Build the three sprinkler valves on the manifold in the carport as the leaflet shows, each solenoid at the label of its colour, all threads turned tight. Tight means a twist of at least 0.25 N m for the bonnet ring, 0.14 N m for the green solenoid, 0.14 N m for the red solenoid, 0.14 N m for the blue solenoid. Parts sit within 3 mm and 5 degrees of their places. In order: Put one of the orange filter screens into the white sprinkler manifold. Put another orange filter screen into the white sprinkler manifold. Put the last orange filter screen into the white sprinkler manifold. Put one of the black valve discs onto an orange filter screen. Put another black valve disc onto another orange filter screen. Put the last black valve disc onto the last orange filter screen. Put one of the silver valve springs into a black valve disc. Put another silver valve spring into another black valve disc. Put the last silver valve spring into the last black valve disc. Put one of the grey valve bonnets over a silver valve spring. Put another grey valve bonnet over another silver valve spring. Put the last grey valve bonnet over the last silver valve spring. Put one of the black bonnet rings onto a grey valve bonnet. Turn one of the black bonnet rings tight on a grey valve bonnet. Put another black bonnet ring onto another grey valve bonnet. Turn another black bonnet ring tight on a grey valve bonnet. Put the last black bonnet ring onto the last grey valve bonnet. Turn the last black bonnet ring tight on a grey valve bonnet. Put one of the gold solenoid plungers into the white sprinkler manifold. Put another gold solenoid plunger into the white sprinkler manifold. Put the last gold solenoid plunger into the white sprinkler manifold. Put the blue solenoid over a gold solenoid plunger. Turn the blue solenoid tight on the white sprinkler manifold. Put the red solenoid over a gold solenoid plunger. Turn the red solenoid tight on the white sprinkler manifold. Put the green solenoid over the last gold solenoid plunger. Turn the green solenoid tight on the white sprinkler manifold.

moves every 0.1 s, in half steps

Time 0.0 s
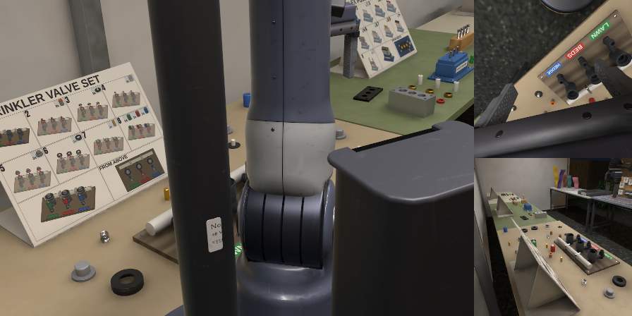C527 R530583477500600500409500458110e512505397

hold
B501498500
B505492500
B511485500
B516477500
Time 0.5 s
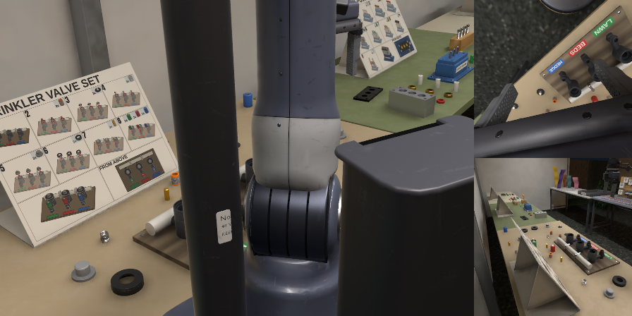C527 R533583481500600500409500458110e514505400

B521470500
B525464500
B530458500
B532454500
B535450500
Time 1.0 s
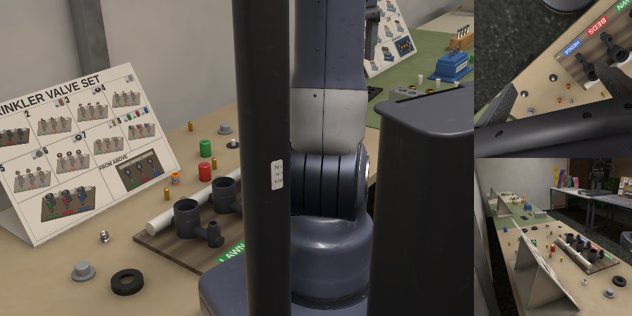C527 R546583505500600500409500458110e526505422

B537447500
B539445500
B539444500
B539444500
B539445500
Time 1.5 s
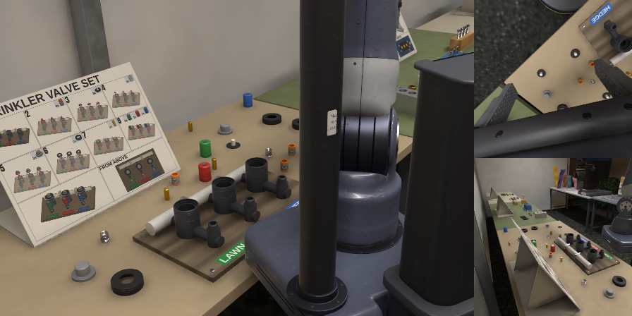C527 R565583537500600500409500458110e545505454

B537448500
B534451500
B531455500
B528459500
R500500500 B523467500
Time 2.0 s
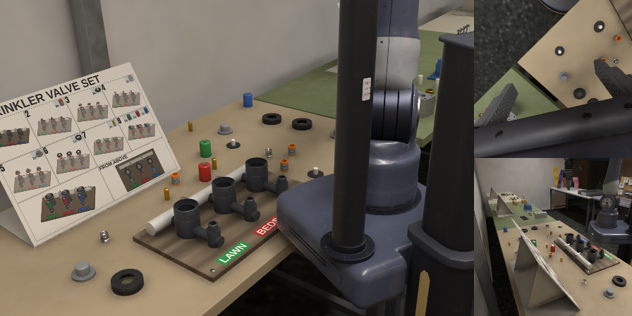C527 R580583563500600499409499458110e560505481

B519473500
B514480500
B509488500
hold
hold
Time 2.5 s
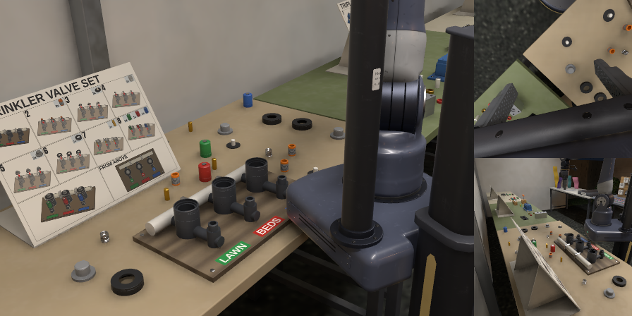C527 R585583571500600499409499458110e566505491

hold
hold
hold
R486516502500496500460
R469536505500492500460
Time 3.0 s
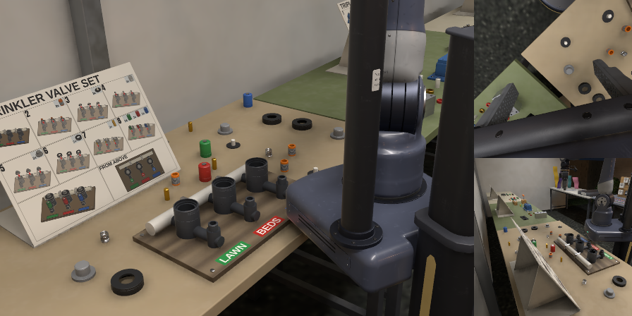C527 R582585571500600500410500456103e566505491

R451558507500490498460
R439572509500486500460
R430580510502484500460
R428582510502484500460
R429582508500484500464
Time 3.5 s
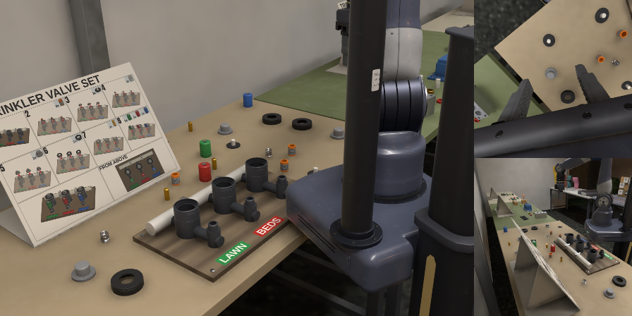C527 R565606573501600500417501444058e565505498

R428582510500484502500
R428584510502484502500
R428582510502484502500
R428582510500484502500
R428582510500484500500
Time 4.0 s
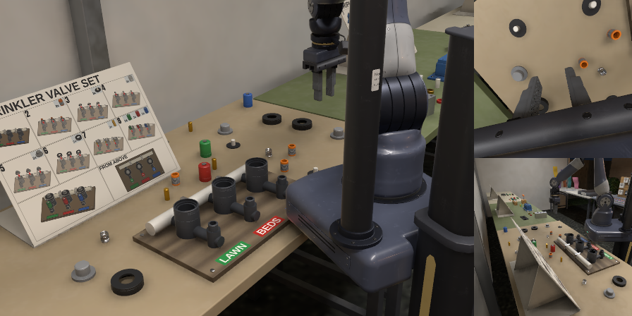C527 R545629575501600499426500432036e559510515

R428582510502484500500
R431582508502484502500
R433580509500484502500
R441574509500486502500
R461560506502490502500
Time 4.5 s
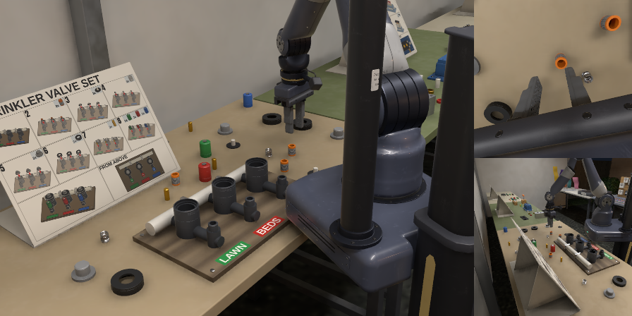C527 R527650577501600499436500423036e546520533

R481542504
R494520501
hold
R502498498500500500500
hold
R502502498
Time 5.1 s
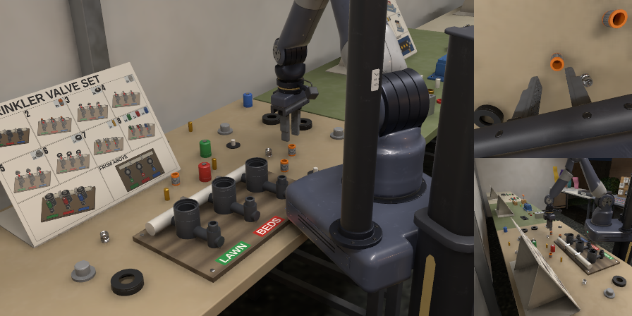C527 R526654577500600500437500422036e543523537

R503510488
R505520476
R504524480
R503522490
R500510496
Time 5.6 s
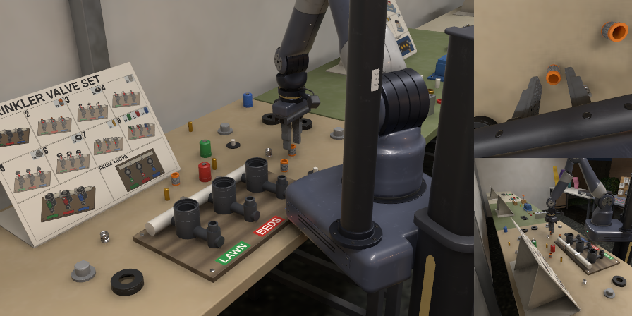C527 R527659574500600500437500422036e542525539

R500502498
hold
R502500500500498500480
hold
hold
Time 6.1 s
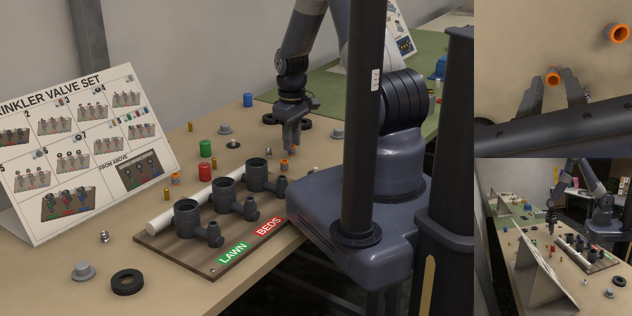C527 R527660574500600500438500422025e542525540

R500498498
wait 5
R502498498
hold
hold
R502500500
hold
R502496498
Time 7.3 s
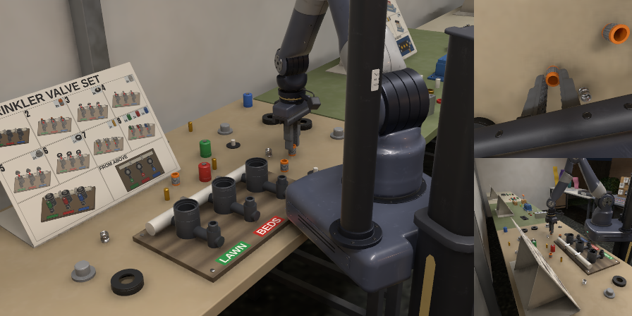C527 R527660574500600500438500422019e542525539

R500478496
R497460492
R482450466
R468450440
R458450423
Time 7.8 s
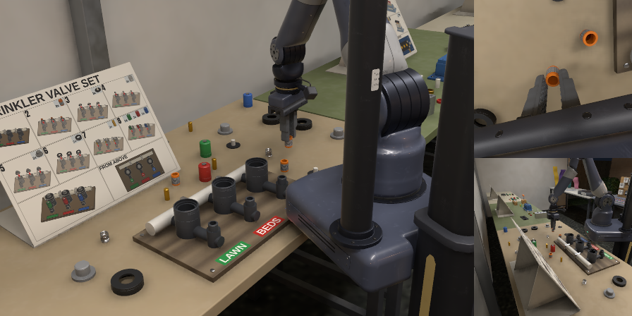C527 R523650567500600500438501422019e543518529

R457454419
R455454416498500502500
R455458416
R455462414
R453468414
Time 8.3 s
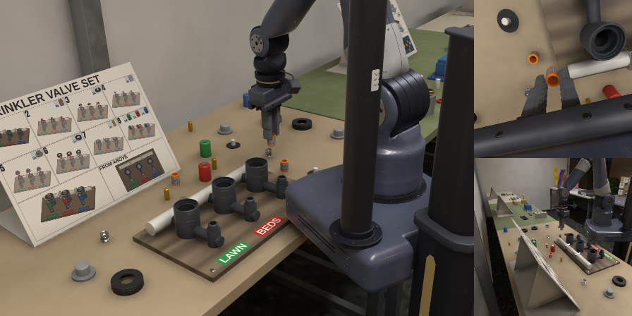C527 R511638544500600500438500422019e544510508

R455478416
R458488423
R472504447
R485516472
R493514489
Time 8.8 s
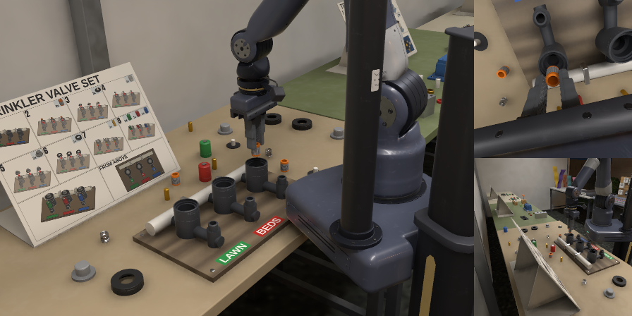C527 R503637527500600500438500422019e543508501

R498504498
hold
hold
R504510502
R508520503
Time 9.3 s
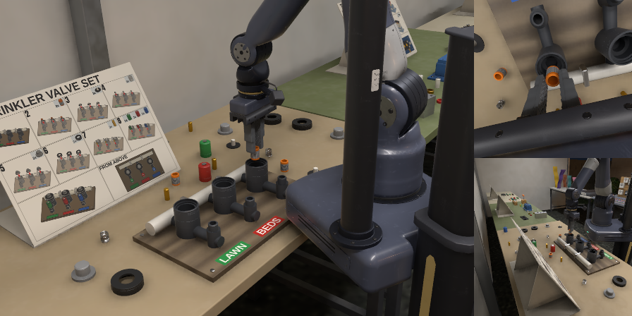C527 R503639527500600500438500422019e542509502

R506530503
R504534500
R502528500
R502518500
R502512500
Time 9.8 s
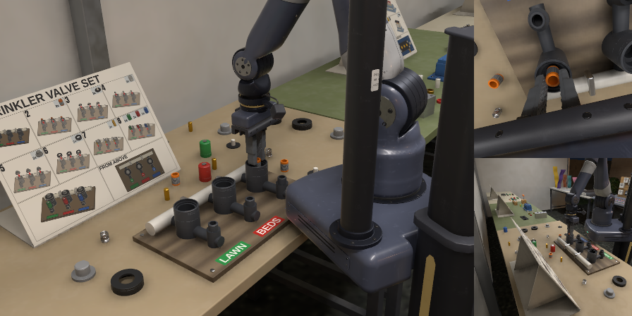C527 R503646527500600500438500422019e536512506

R502510500
hold
hold
hold
R500500500500500500510
R500500500500500500504
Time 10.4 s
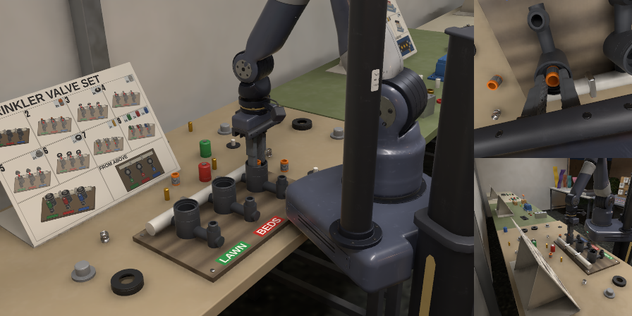C527 R503647527500600500438500422020e534512507

R502488500
R506470503
R518466520
R539478551
R554498572500502500513
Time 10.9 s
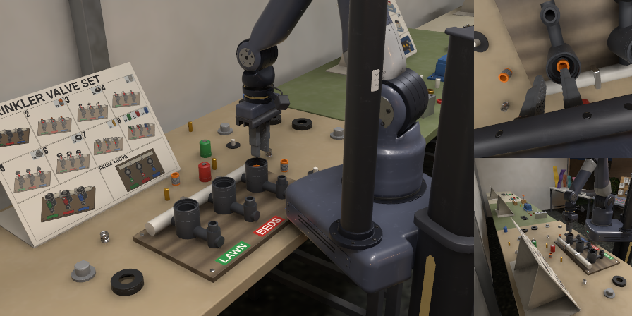C527 R507642532500600500438500422023e541510506

R560516579
R556534575
R549548566
R537552548
R521544527
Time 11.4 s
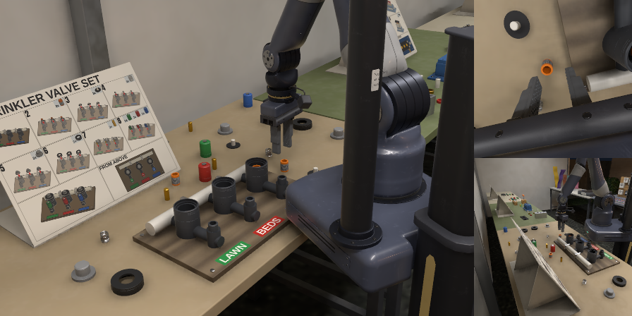C527 R520651551500600499437499422036e540516522

R509526509
hold
hold
R500500500
hold
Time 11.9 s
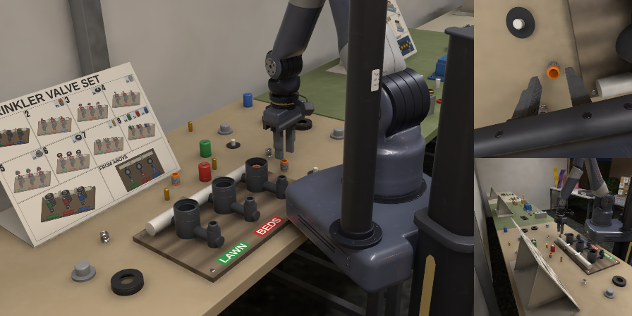C527 R520654552500600500437500422036e539518525

R500506500
R500518498
R500524498
R502522498
R502514500
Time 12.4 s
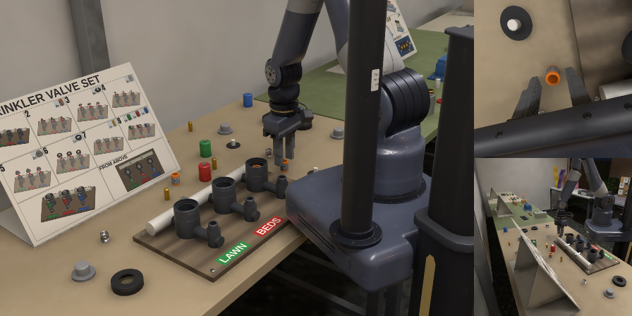C527 R520659552500600500437500422036e536520529

hold
hold
R500498500500498500480
hold
hold
R502500498
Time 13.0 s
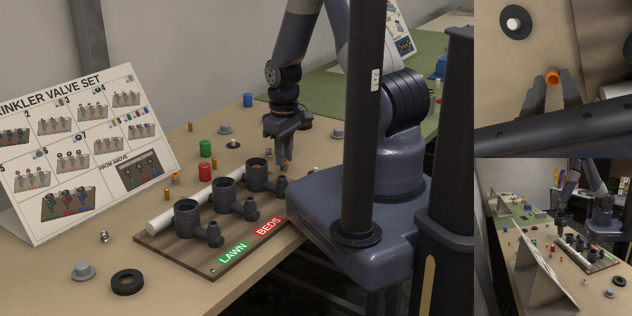C527 R520660552500600500438500422020e536521530

hold
hold
R502496500500500500496
R500480498
R497460494
